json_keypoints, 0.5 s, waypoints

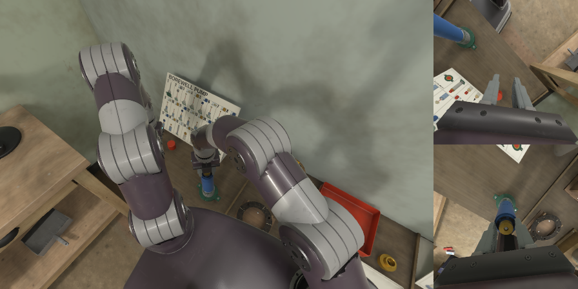R 308 209 224, 0 0 -100, 54 -84 0, 39. L 307 437 247, -14 -7 -99, -42 91 -1, 29. Base. Head 24 56. Camera 7 32 928, 51 23 -83, 41 -91 0
{"right": {"points": [308.2, 208.8, 343.9, 292.1, 233.7, 223.9, 324.3, 183.8, 223.9]}, "left": {"points": [324.4, 445.5, 365.9, 296.7, 459.2, 247.3, 317.7, 414.4, 247.6]}, "base": [0.0, 0.0, 0.000], "head": [0.419, 0.977]}

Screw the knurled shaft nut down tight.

{"right": {"points": [307.5, 208.5, 343.9, 286.4, 229.0, 223.8, 329.2, 187.7, 224.0]}, "left": {"points": [324.3, 445.6, 365.9, 296.7, 459.4, 247.3, 317.6, 414.5, 247.6]}, "base": [0.0, 0.1, 0.000]}
